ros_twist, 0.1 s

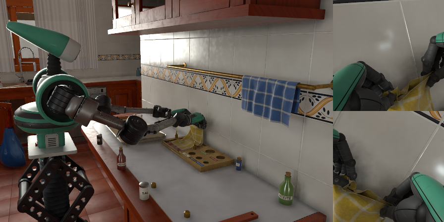R 756 -41 136, 58 27 -77, 77 13 63, 0, tips 17 46 125, 22 57 127, 7 52 126, -13 47 122, -28 49 109. L 757 56 131, 43 -61 -66, -76 15 -64, 0, tips 18 -52 120, 21 -62 127, 4 -49 122, -13 -50 122, -27 -51 109. Base. Camera -90 -1316 591, 43 87 -23, 89 -45 -1

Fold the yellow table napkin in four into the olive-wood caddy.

right_twist: {linear: {x: -0.056, y: 0.014, z: -0.031}, angular: {x: 0.02, y: -0.12, z: 0.21}}
right_gripper: {position: 0.000}
right_thumb: {thumb_x: 0.000, thumb_y: 0.000, thumb_z: 0.000}
right_index: {index_x: 0.000, index_y: 0.000, index_z: 0.000}
right_middle: {middle_x: 0.000, middle_y: 0.000, middle_z: 0.000}
right_ring: {ring_x: 0.000, ring_y: 0.000, ring_z: 0.000}
right_little: {little_x: 0.000, little_y: 0.000, little_z: 0.000}
left_twist: {linear: {x: -0.044, y: 0.016, z: -0.026}, angular: {x: 0.30, y: -0.16, z: 0.04}}
left_gripper: {position: 0.000}
left_thumb: {thumb_x: 0.000, thumb_y: 0.000, thumb_z: 0.000}
left_index: {index_x: 0.000, index_y: 0.000, index_z: 0.000}
left_middle: {middle_x: 0.000, middle_y: 0.000, middle_z: 0.000}
left_ring: {ring_x: 0.000, ring_y: 0.000, ring_z: 0.000}
left_little: {little_x: 0.000, little_y: 0.000, little_z: 0.000}
cmd_vel: {linear: {x: 0.000, y: 0.000}, angular: {z: 0.00}}
